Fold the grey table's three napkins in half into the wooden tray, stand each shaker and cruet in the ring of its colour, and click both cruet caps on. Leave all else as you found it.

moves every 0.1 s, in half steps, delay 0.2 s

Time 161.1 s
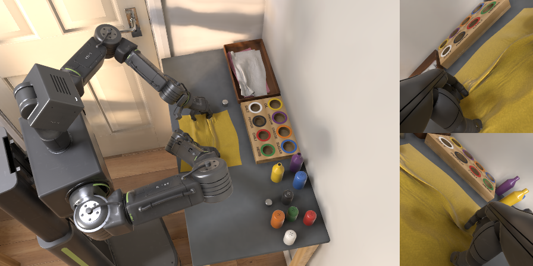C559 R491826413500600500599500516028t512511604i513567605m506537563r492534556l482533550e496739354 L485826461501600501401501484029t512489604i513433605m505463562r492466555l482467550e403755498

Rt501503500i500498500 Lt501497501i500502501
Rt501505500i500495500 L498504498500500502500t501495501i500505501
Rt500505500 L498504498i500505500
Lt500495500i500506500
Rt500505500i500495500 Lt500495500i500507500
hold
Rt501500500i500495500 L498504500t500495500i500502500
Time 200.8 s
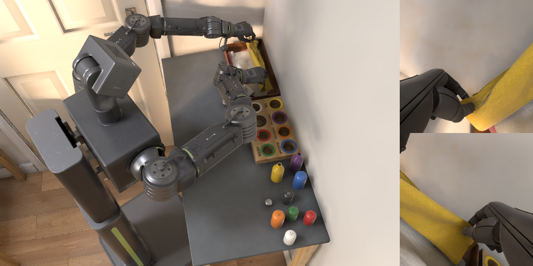C559 R541813495535591524588459525000t515552600i513563605m505540556r492536547l482535543e518757408 L534808544535591523410540481000t513463603i513451604m506462553r491464547l482465543e428757512

R471514492e492528497 L463520491
R470512494500500498500e490528499 L463520491500500498500
R470512494500500498500 L463520491
R468510493e489504511 L463520489500500498500
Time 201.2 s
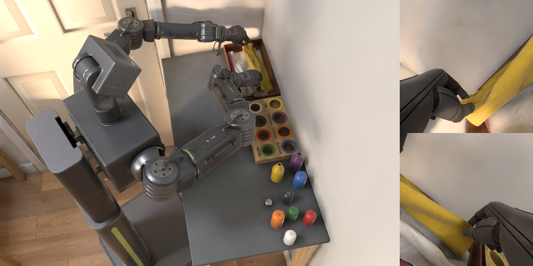C559 R537815495537590524587458525000t515552600i513563605m505540556r492536547l482535543e517761407 L528812543537590524411542481000t513463603i513451604m506462553r491464547l482465543e421762513

R471510492m500499498e491480517 L465518489
R477508492500500498500e490472521 L469514491
R483506493e493472515 L477510492
L484506495
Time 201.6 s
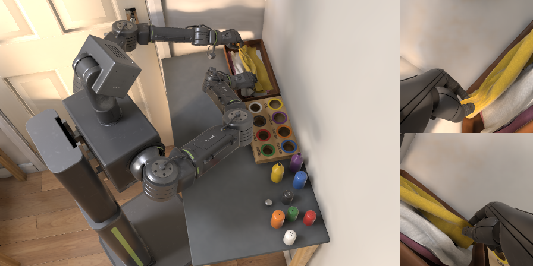C559 R532817494538589525587457525000t515552600i512563605m505540555r492536547l482535543e515762408 L522815542538589524411542481000t513463603i513451604m506462553r491464547l482465543e415765514

hold
hold
hold
R496498498
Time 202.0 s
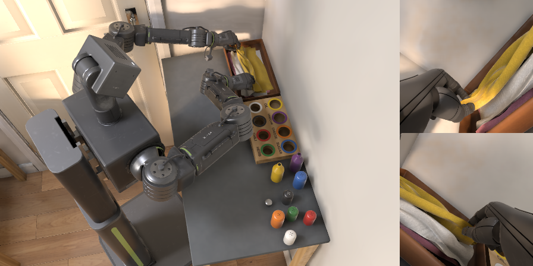C559 R530818493538589524587456525000t515552600i512563605m505539555r492536547l482535543e515759410 L520817542538589524412543481000t513463603i513451604m506462553r491464547l482465543e412767514

R494498498
R488498497500500502500e496490506
R486498495e495482508
R484498495e493478511
R484498495500500502500e493482511
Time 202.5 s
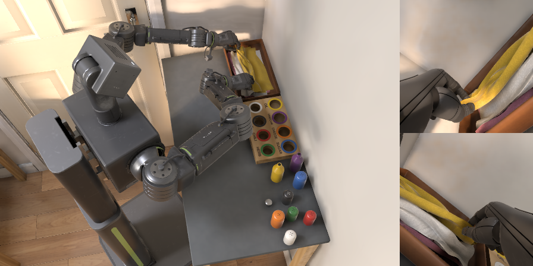C559 R529818493538589524587457525000t515552600i512563605m505539555r492536547l482535543e514758411 L520817542538589524411542481000t513463603i513451604m506462553r491464547l482465543e412767514

R484500495498500502500e493486508
R488498497e493490508
hold
hold
